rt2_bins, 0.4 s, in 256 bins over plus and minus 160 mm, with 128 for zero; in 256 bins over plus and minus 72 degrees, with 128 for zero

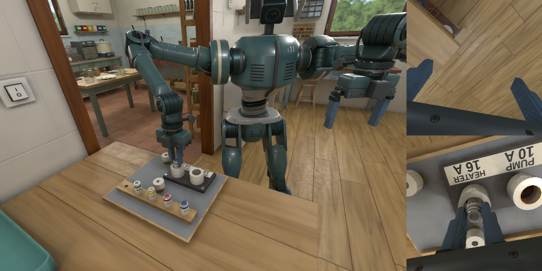R 361 -395 87, 0 -1 -100, 52 85 -1, 20. L 472 88 259, 0 0 -100, 0 100 0, 110. Base. Camera 900 -312 478, -88 2 -48, 5 100 -4

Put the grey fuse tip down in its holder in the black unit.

0 128 128 120 128 128 128 254 128 128 128 128 128 128 0 128 128 128
